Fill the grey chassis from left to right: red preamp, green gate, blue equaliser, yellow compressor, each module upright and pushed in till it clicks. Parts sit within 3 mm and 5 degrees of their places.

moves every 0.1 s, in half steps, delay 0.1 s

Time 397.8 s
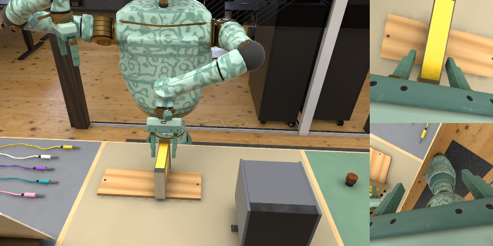C535 R397603499500600499439501579110e341577539 L477667443496586450400500507057e545586475

hold
L501500504500500500460
L501500504500500500460
L501500504500500500460
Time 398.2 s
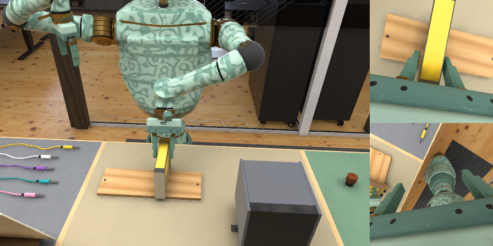C535 R397603499500600499439501579110e341577539 L477667443496587450400500507032e545586475

L501500504500500500490
L501500504500500500490
L501500504500500500490
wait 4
L501484504
L507468504
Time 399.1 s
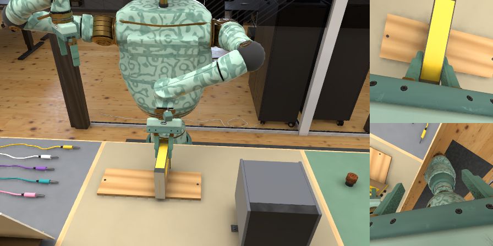C535 R397603499500600499439501579110e341577539 L478667444496587451400500507032e546586475

L532452505
L564446510496500501500
L588458511494500500500
L601478510494500500500
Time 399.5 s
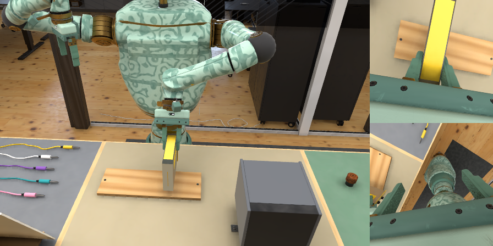C535 R397603499500600499439501579110e341577539 L489657444496586449400500508032e558579479

L604494509494498500500
L606500509494498500500
L606500509492498498500
L605500511492500498500
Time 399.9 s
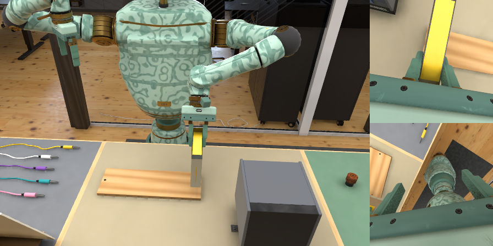C535 R397603499500600499439501579110e341577539 L511657446496584446400500507032e579579489

L605502511494500500500
L605502511494498500500
L601502510494498500500e572532575
L591500509494500498500e564542574
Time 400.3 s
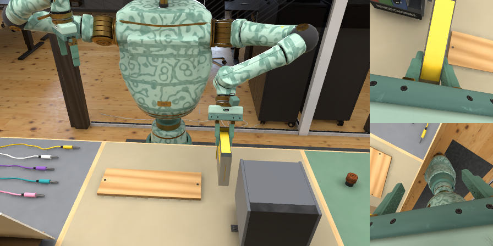C535 R397603499500600499439501579110e341577539 L533657447495582443400499507032e598583507

L571500508
L546500507496498499500
L522498504
hold
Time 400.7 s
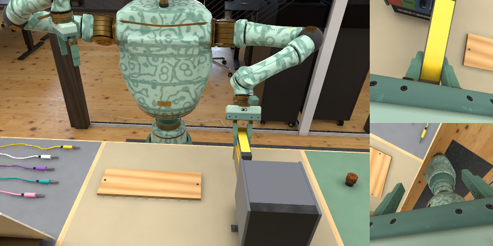C535 R397603499500600499439501579110e341577539 L544658448496581442400500507032e606588518

hold
hold
L498498487
L496498470498500501500
L497496466
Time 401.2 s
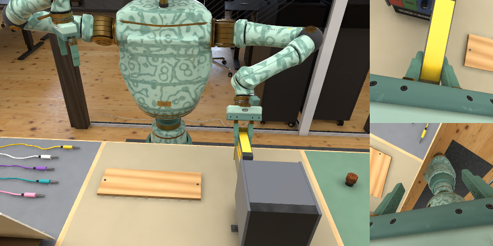C535 R397603499500600499439501579110e341577539 L543658445496581442400500507032e605588516

L499496473
L500502485
L500508494
L500502494501500498500
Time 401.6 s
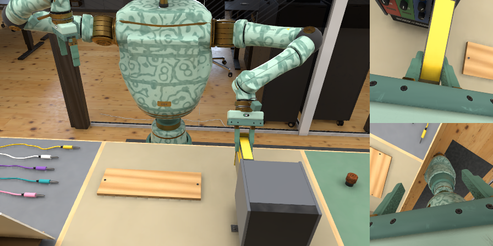C535 R397603499500600499439501579110e341577539 L543658440496581442400500507032e603588513

L499496487506500500500
L499492475509500498500
L498490464509500498500
L498492449508500500500
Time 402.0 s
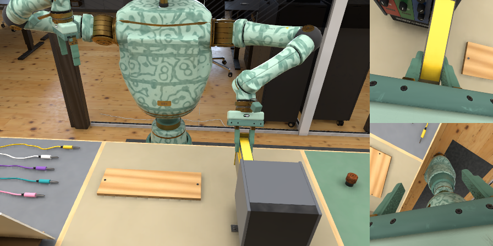C535 R397603500500600499439501579110e341577539 L543657436496584446400500507032e600585509

L496490449506500500500
L496492447
L496494449
L497496460
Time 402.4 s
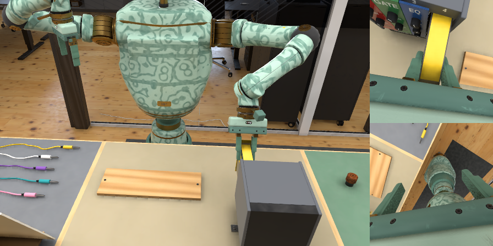C535 R397603499500600499439501579110e341577539 L542656424497587450400500507032e595583502

L499494475
L499494489
hold
hold
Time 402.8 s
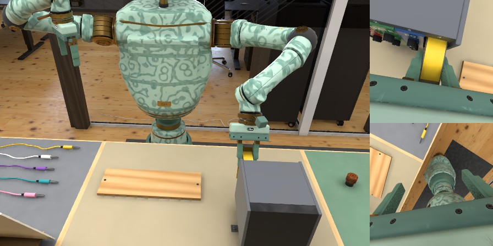C535 R397603499500600499439501579110e341577539 L542656419497587450400500507032e593583500

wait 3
L500494506
hold
hold
L501498504498500499516
hold
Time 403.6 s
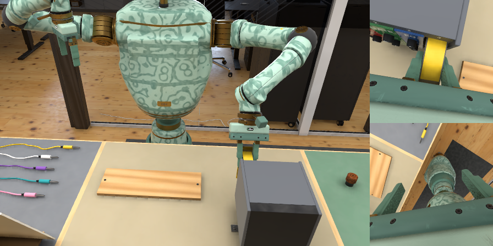C535 R397603499500600499439501579110e341577539 L542655419497586450400500507048e593583500

L502502507500500500500
hold
L501500511
L503488542
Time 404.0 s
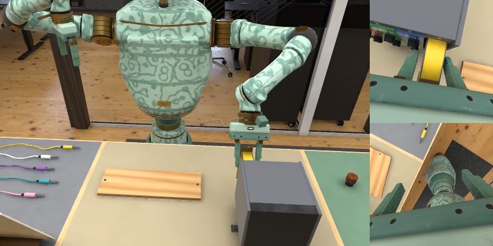C535 R397603499500600499439501579110e341577539 L542655419496586450400500507048e593583500

L506474574
L509468584500502500500
L508474573
L504488545502500501500e504494507
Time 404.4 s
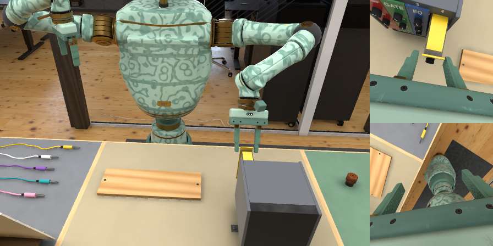C535 R397603499500600499439501579110e341577539 L543649434496586449400500508048e600582510

Le491490489
L501502504
L501500504501500498460
L503500505500500500460
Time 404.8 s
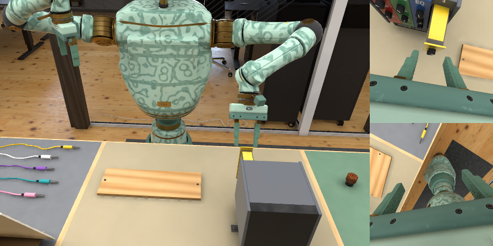C535 R397603499500600499439501579110e341577539 L543648436496586450400500508043e601580511

L501500504500500500460
L501502504500500500488
hold
hold
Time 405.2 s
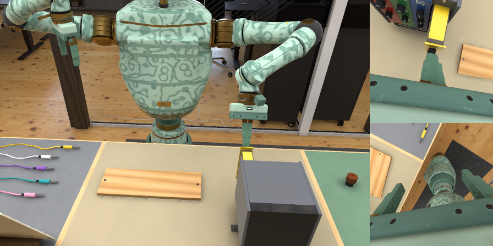C535 R397603499500600499439501579110e341577539 L543648436496586450400500508000e601580511

L500500500
L499500483
L498500464
L496500447
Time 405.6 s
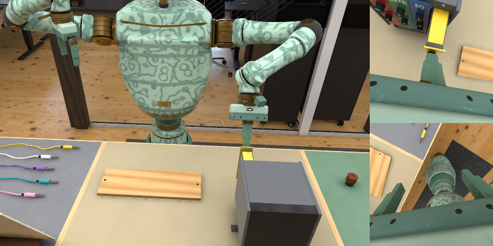C535 R397603499500600499439501579110e341577539 L543648432496586450400500508000e599580509

L495500436500500500500
L495500438
L494500446
L496500462
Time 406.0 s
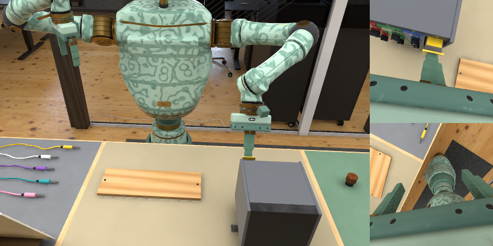C535 R397603499500600499439501579110e341577539 L542649418496587450400500508000e593579501

L497500474
L499500483
L501498484
hold
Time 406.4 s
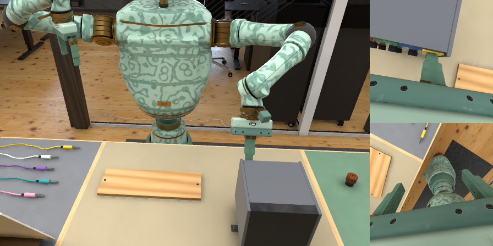C535 R397603500500600499439501579110e341577539 L542648415496587451400499507000e590580499

hold
L500500485
L500500485
L499500487
L502502501
